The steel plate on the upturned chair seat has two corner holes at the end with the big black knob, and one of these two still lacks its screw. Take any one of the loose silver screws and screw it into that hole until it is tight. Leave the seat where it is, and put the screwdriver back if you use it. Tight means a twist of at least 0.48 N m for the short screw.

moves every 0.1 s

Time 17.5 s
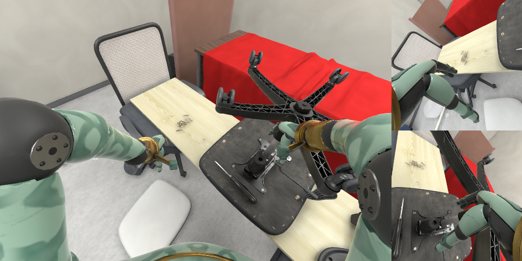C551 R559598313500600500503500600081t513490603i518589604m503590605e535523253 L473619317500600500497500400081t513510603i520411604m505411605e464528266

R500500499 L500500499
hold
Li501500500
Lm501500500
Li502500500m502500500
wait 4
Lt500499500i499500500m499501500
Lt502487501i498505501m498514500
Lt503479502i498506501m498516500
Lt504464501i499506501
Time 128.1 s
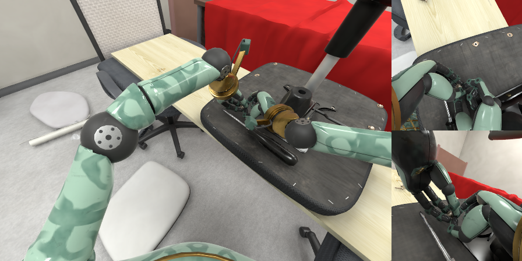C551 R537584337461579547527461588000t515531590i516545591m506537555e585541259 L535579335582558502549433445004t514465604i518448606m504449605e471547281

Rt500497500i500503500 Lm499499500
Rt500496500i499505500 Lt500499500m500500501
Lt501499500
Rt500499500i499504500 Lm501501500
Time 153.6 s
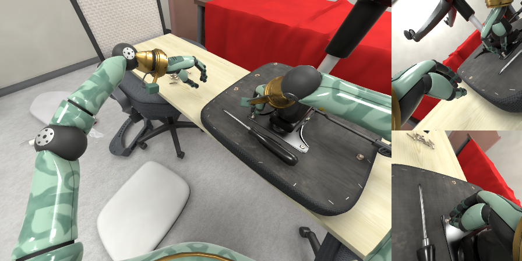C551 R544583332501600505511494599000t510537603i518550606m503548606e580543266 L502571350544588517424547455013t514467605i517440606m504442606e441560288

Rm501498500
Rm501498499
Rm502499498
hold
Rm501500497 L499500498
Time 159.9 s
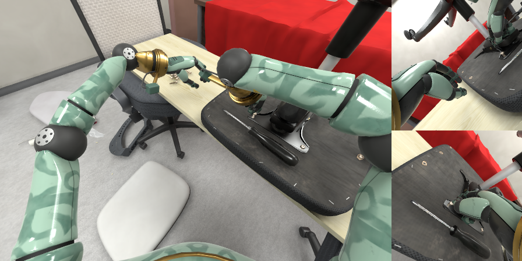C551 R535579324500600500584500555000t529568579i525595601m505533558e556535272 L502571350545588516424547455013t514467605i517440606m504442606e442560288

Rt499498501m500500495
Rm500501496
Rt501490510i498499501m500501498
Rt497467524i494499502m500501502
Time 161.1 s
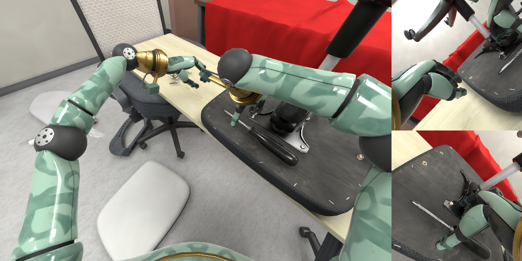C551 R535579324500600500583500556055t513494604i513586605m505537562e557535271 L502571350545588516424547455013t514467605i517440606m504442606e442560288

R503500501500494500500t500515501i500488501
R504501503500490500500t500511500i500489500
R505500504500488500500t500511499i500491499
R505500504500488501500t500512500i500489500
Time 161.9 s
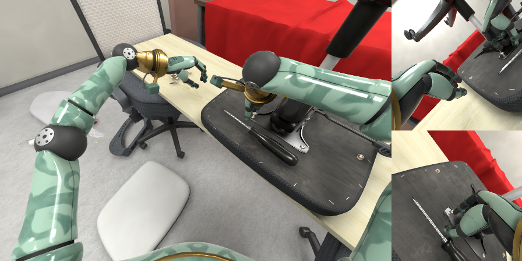C551 R539579328500600500559500580018t513519605i513562605m505537562e566536270 L502571350545588516424547455013t514467605i517440606m504442606e442560288

R505501504500488500500t500502500i500496500m501500500
R505501504500488500500t501512497i501487497m500500499
R505501504501488500500t499496501i499503501m500500501
R505502504501488500500t500505499i500495499
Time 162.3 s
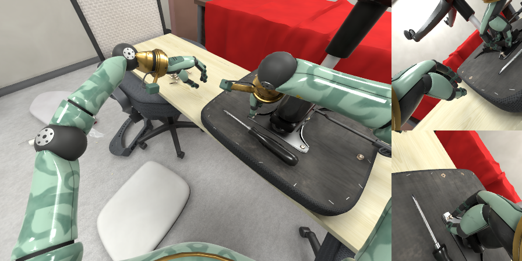C551 R541580330500600500544500590007t513525603i514554604m505537562e571538269 L502571350545588516424547455013t514467605i517440606m504442606e442560288

R505503504500488500500t499495502i499505502
R505503505500488500500
R505502505500489500500t499497501
R504502503500491500500t500499500
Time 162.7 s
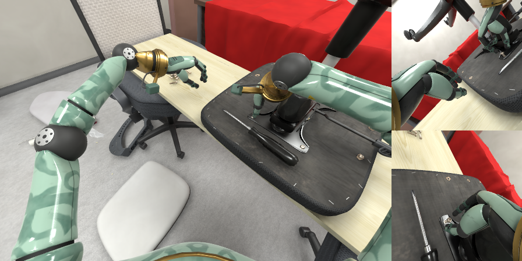C551 R543581333500600500527500596012t513522605i513557606m505537562e575541269 L502571350545588516424547455013t514467605i517440606m504442606e442560288

R503502502500493500500
R502502501500495500500
R501501500500497500500
hold
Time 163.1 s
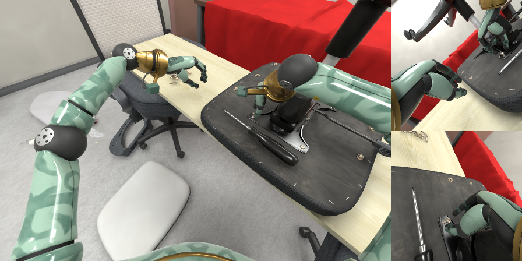C551 R544581333500600500521500598012t513522604i513557606m505537562e577542268 L502571350545588516424547455013t514467605i517440606m504442606e442560288

R500500499
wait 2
R499502499502500500500
R499505499503499500500
R499505499503499499500
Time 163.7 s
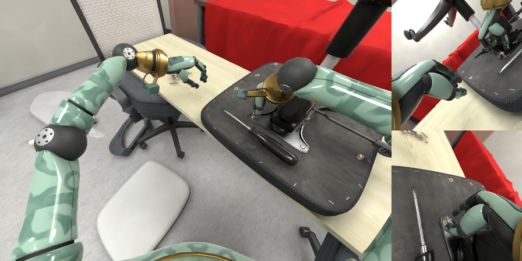C551 R544583334500600502520498598012t513522604i513557606m505537562e578543268 L502571350545588516424547455013t514467605i517440606m504442606e442560288

R499505499503500499500
R500504499
R500503499501500500500
hold
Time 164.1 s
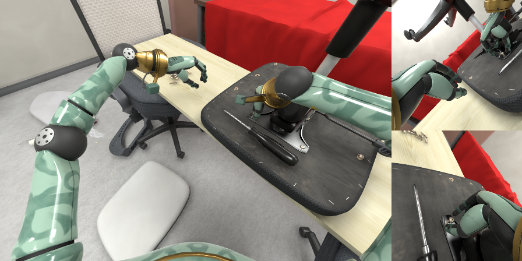C551 R544584334501600505520495598012t513522604i513557606m505537562e579543268 L502571350545588516424547455013t514467605i517440606m504442606e442560288

hold
hold
Rt500505500i500494500
hold
Rt500505500i500493500
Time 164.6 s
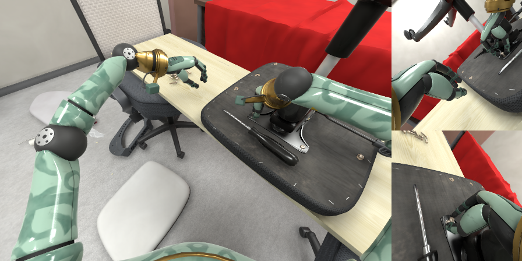C551 R544585334501600505520495598007t513525604i513553606m505537562e579543268 L502571350545588516424547455013t514467605i517440606m504442606e442560288

Rt500504500i501493500
Rt500504500i501493500
Rt500504500i501497499
Rt500503499i501494498
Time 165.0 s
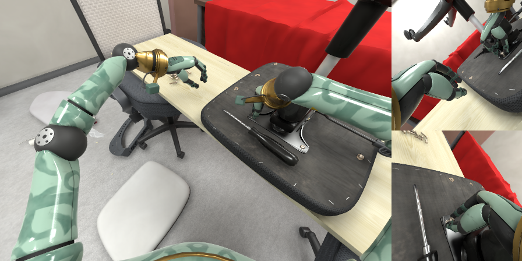C551 R544584334501600505520495598002t513528605i513549607m505537562e579543268 L502571350545588516424547455013t514467605i517440606m504442606e442560288

Rt501507498i502490496m500500498
Rt501511496i502487494m500500497
hold
Ri501489495m500500497
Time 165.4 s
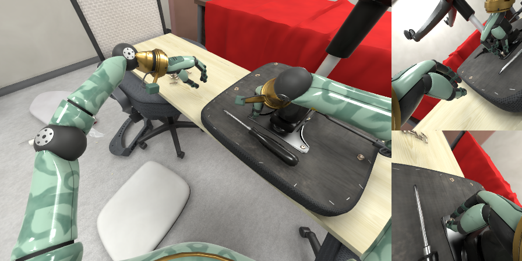C551 R544585334501600505520495598001t513529604i514547606m505537560e579543268 L502571350545588516424547455013t514467605i517440606m504442606e442560287

Rt501509497i501489496m500500497
Rt501510497i502488496 L500500498
Rm500500497
Rt501509497i502487495
Rm500500498
Rm500500498
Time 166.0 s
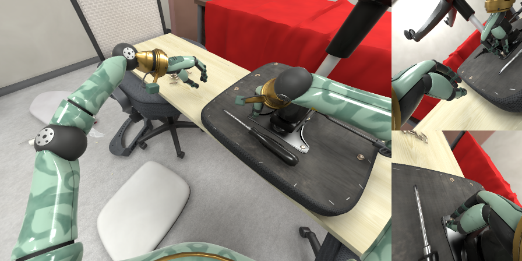C551 R544584334501600505520495598001t513529604i513548606m505537555e579543268 L502571350545588516424547455013t514467605i517440606m504442606e442560288

hold
hold
Rm500501498
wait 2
Rt500505498i501495498m500499502
Rt500496500i500504500m500499503
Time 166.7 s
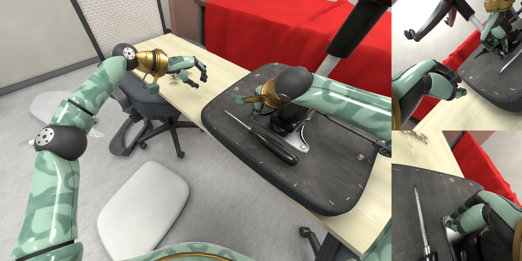C551 R544584334501600505520495598001t514529604i513548606m505538553e579543268 L502571350545588516424547455013t514467605i517440606m504442606e442560288

Rt499495500i501505500m500499503
Rt496496500i504503500m500500503
Rt492500500i507499500
Rt491504500i509497500m500500502
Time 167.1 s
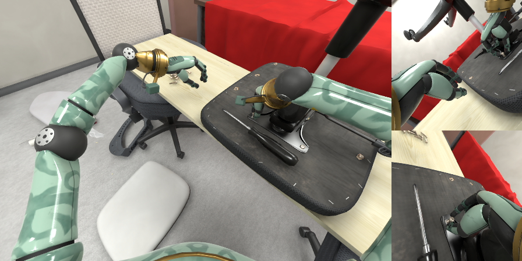C551 R544584334501600505520495598006t510525604i517552606m505537557e579543268 L502571350545588516424547455013t514467605i517440606m504442606e442560288

Rt493505500i506495500
Rt500507500i501493499m500500501
Rt506510499i496489498m500500501
Rt509512498i494487496
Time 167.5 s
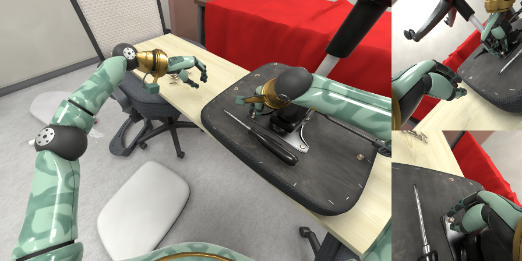C551 R544585334501600505520495598000t505532604i522545606m505537558e579543268 L502571350545588516424547455013t514467605i517440606m504442606e442560288

Rt510508498i496491497m500500501
hold
Ri498491496
Rt509509497i497491496
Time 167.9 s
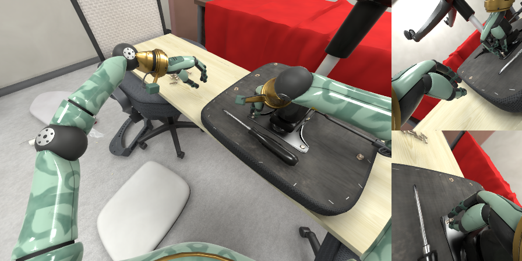C551 R544584334501600505520495598000t508532604i520545606m505537559e579543268 L502571351545588516424547455013t514467605i517440606m504442606e442560288

Ri496490496
Rt507510496i497490496
Rt506511496
hold
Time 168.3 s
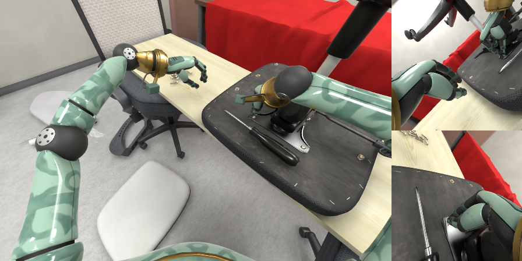C551 R544584334501600505520494598000t517536603i515542605m505537559e579543268 L503572351545588516424547455013t514467605i517440606m504442606e443560288

hold
Rt497492501i498506501
Rt497489501i498509501m500500501
Rt497488502i498510501
